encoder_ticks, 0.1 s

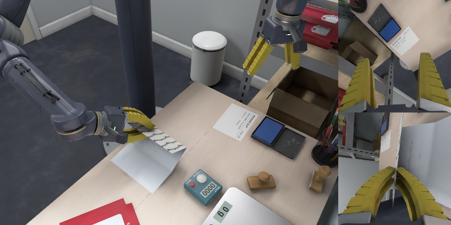R joints 49 30 -72 68 145 -67 1, 592 -53 789, -12 88 -46, 30 -41 -86, 0. L joints 66 47 -68 99 115 -119 88, 593 311 943, 0 0 -100, 0 -100 0, 110. Camera 1158 -138 1434, -68 17 -71, 25 97 0
2602,2390,1225,2820,3694,1291,2057,0,2794,2587,1279,3176,3351,699,3047,110

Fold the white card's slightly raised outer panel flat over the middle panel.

2585,2379,1261,2795,3711,1250,2061,0,2794,2587,1279,3175,3351,699,3047,110
